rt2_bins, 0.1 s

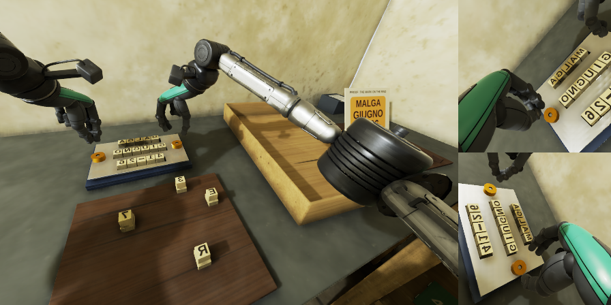R 721 12 86, 1 1 -100, 59 81 1, 40, tips 15 19 124, 24 74 125, 6 74 125, -10 40 66, -22 39 59. L 679 203 88, -1 1 -100, -100 4 1, 0, tips 13 -45 122, 24 -52 125, 6 -55 127, -10 -41 61, -21 -40 55. Base. Head -13 14. Camera 259 -21 330, 79 -22 -58, -21 -97 8

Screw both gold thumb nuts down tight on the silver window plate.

0 128 128 128 128 128 128 149 128 128 128 128 128 128 128 128 128 128 128 128 128 128 128 128 128 128 128 128 128 163 128 132 128 129 124 128 128 126 128 128 128 130 128 128 128 128 128 128 128 128
